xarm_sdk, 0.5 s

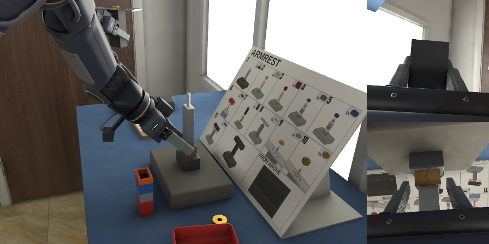R 573 5 102, 71 0 -71, -1 100 -1, 58. L 517 551 243, 66 56 -50, -65 76 0, 49. Base. Camera 368 -645 467, 27 87 -42, 95 -30 0
right.set_servo_cartesian([572.6, 5.3, 101.6, -179.5, 44.9, -179.2])
right.set_gripper_position(452)
left.set_servo_cartesian([516.6, 550.5, 243.4, -179.9, 59.8, -139.6])
left.set_gripper_position(375)
base.move(0.0, 0.0, 0.0)

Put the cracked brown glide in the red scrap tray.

right.set_servo_cartesian([585.9, 4.9, 87.7, -179.6, 45.0, -179.2])
right.set_gripper_position(143)
left.set_servo_cartesian([516.3, 550.4, 244.0, -179.9, 59.9, -139.6])
left.set_gripper_position(299)
base.move(0.0, 0.1, 0.0)
